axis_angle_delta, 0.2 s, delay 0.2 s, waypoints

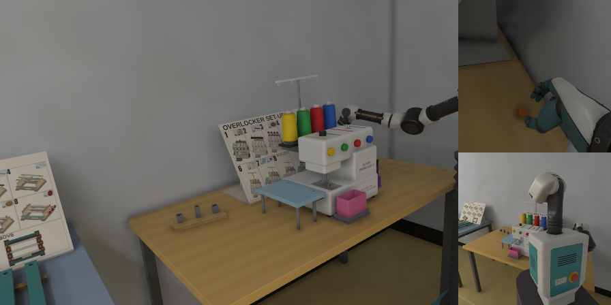R 562 -645 788, 0 0 -100, 96 -27 0, 40, tips 15 20 124, 24 74 125, 6 75 125, -10 40 66, -22 39 60. Base. Camera 728 1217 1277, 21 -95 -25, -98 -19 -10

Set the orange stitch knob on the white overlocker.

position: -0.2 0.0 -4.4; rotation: 0.07 -0.54 0.84 0.5; gripper: 3.1; thumb: 0.0 0.5 0.0; index: 0.0 -0.4 0.0; middle: 0.0 -0.5 0.0; ring: 0.0 0.0 0.0; little: 0.0 0.0 0.0
base: 0.0 0.0 0.0
